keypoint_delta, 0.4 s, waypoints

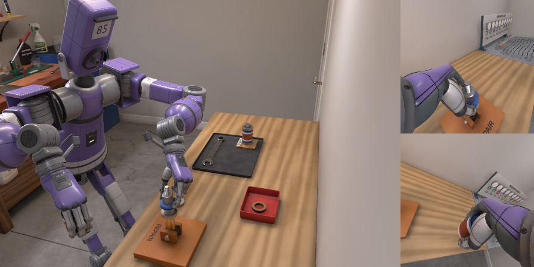R -308 529 590, -2 100 -3, 67 -1 -74, 41, tips 15 18 124, 22 73 125, 4 75 125, -12 68 122. L -116 607 765, -34 89 -31, -66 1 75, 29, tips 15 -16 124, 15 -74 125, 7 -45 63, -10 -43 56. Base. Camera 775, -2 45 89, 100 4 0

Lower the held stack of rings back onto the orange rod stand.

R501500500509500489489500511t501520496i499489498m501492498r500500500 L499524500510501490491502512t500488499i501512498m500500500r500500500 B500500500
